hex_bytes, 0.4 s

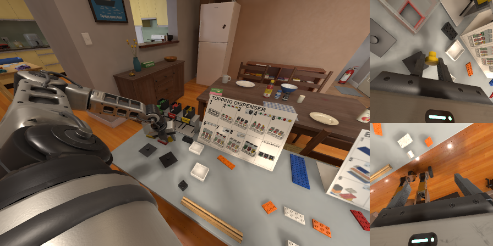R 347 319 -107, 0 100 0, 71 0 -71, 110. L -75 463 457, 27 93 26, 96 -27 -2, 30. Base. Head 45 38. Camera 579, 0 61 79, 100 0 0

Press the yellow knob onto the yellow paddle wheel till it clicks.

800800800800800800000A798E57677C7A71AAEFFF800800800800800
